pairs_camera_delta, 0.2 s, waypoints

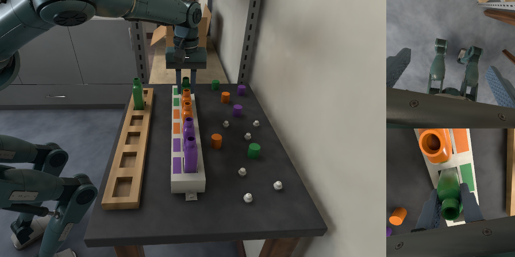R -22 -119 713, -3 80 60, -100 2 -7, 28. L -485 -525 840, -2 80 60, 72 43 -54, 110. Base. Camera 420, 3 -80 -60

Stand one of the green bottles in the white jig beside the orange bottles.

R: position x=+0 y=+4 z=+3 rotation rx=+0.0 ry=+0.0 rz=+0.0 grip=+16 | L: position x=+0 y=+0 z=+0 | base forward=+0 left=+0 turn_left=+0.0
